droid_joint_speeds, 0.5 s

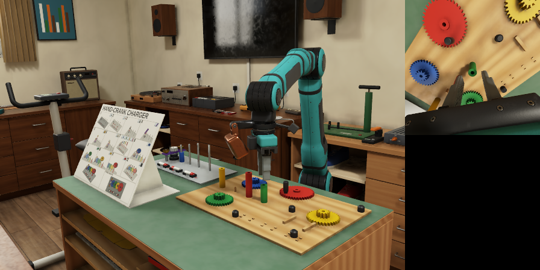R joints -25 13 89 0 78 55, 718 310 96, 0 0 -100, 50 87 0, 37. Camera 1467 1044 446, -58 -79 -22, -80 60 -4

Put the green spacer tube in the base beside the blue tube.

[0.00, 0.00, 0.01, 0.00, -0.01, 0.00, 0.67]
